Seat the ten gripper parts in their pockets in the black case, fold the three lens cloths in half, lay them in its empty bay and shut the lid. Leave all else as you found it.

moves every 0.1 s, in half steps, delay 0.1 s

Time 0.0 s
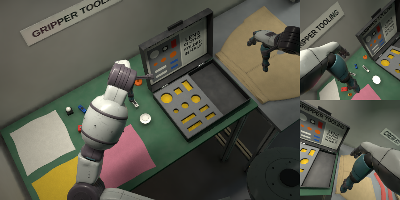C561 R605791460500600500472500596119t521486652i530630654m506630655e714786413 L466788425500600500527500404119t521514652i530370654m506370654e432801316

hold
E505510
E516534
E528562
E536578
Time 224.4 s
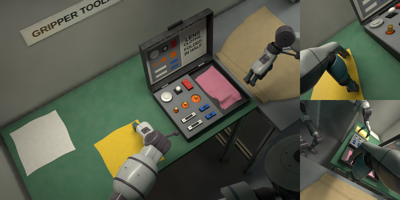C561 R617846464500600500417500444034t522530653i530585654m506585655e730813428 L484868398498600502559503419119t520511651i530371654m506371654e447813271

Lm500499500
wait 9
Lm500499500
hold
hold
hold
hold
Lm501498500
hold
hold
hold
hold
hold
hold
hold
Lm499500500
hold
hold
R500498500
R500490500 L500500503
R499478502 L502492501
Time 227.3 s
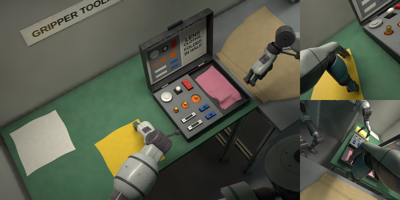C561 R617846464500600500417500444034t522530653i530585654m506585655e730812428 L484868398498600502559503419119t522511651i530371654m505369655e447813272

R499466502 L500480500m500501500
R500462500 L500474500t499501501
R501474498 L500480500t497504500
R500490500 Lt496504500
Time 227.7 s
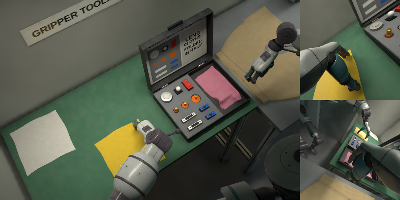C561 R617839465500600500417500444034t522530653i530585654m506585655e729810429 L484864399498600503559504420119t525511652i530371654m505370655e447812272

hold
hold
hold
R483494483t500498500i500503500m500503500e495492503 L493498499500506500500t500493502i500502501m500502500
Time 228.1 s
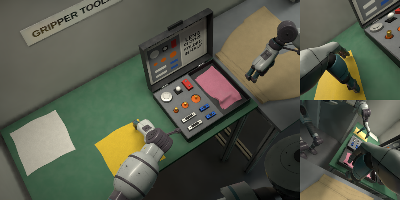C561 R617839465500600500417500444034t522530653i530585654m506585655e729810429 L484863399498600503559504420119t522514652i530371654m505370655e447812272

R463488466t500494500i500506500m500506500e485486508 L486494501500514500500t500490502i500506501m500505500
R440480450t500491500i500510500m500509500e476484513 L477490502500522500500t500487501i500509501m500509500
R427478441t500489500i500511500m500510500e466486519 L475490502498528499500t500488500i500510500m500510500
R421482436e462486520 L475492502498530499500t499491499i500510499m500511500
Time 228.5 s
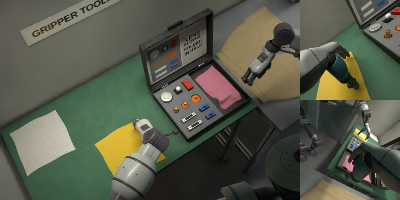C561 R606835455501600500417500444052t521522653i530594654m506594655e724807431 L481862399498600503547503412100t522500654i530381655m505379654e449812267

R422490437t500496500 L475490502501530498500t499491500i500510500m500511500
R422494437502502501500 L473490504501530498500t500491500i500510500m500511500
R421500436e449494523 L475492502500530500500t500489500i500510500m500511500
R419500437e448486521 L475492502498530499500t500490500i500511500m500511500
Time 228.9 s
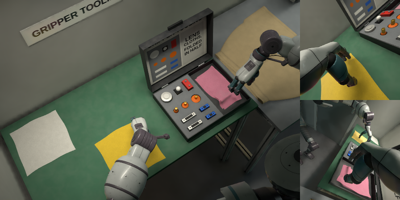C561 R591834444501600500416501445060t521518653i530598654m506598655e714805436 L476860400499600502529503404078t521490653i530393655m505391654e450811262

R418502439e439484522 L475494502498530499500t500500499i500501500m500501500
R418500439e437490522 L475494505500530500500t501493500i500505500m500503500
R417502438e435492521 L476496503500530500500t500501500i500502500m500502500
R417502440e428490520 L476496503498530499500t500497500i500504500m500505500
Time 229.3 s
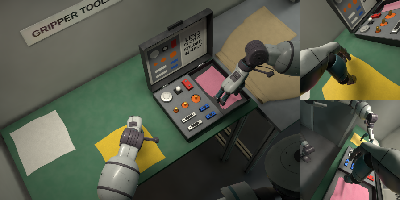C561 R574834431501600500416501445060t521518653i530598654m506598655e700802441 L471859400499600502507502400065t522483653i530400655m505397655e450811260

R417500438e425486518 L476498503500530497500t500496500i500503500m500502500
R417504438e422486515 L476502503500530497500t501487499i500508499m500503499
R417500440e419486513 L475498505500530500500t500499500i500501500m500501500
R417504440e416486510 L473500504500530500500t500504500i500497500m500501500
